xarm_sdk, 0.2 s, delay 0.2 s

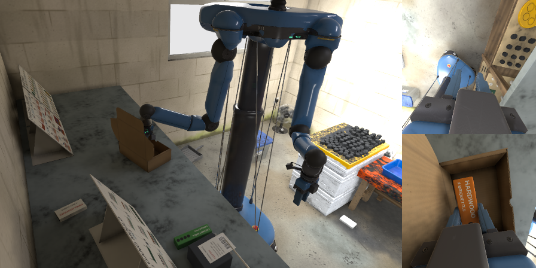R 85 -604 941, -21 -22 -95, -73 69 0, 40. L 467 132 936, 0 0 -100, 53 -85 -1, 36. Base. Camera 1266 -394 1739, -85 8 -52, 4 100 8
right.set_servo_cartesian([84.8, -604.2, 941.4, -180.0, -17.8, -133.5])
right.set_gripper_position(357)
left.set_servo_cartesian([467.5, 131.6, 935.8, -179.6, 0.1, 31.9])
left.set_gripper_position(327)
base.move(0.0, 0.0, 0.0)

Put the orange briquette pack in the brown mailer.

right.set_servo_cartesian([84.9, -604.0, 874.5, -179.9, -17.8, -133.5])
right.set_gripper_position(267)
left.set_servo_cartesian([467.6, 131.7, 935.7, -179.6, 0.1, 31.9])
base.move(0.0, -0.1, 0.0)
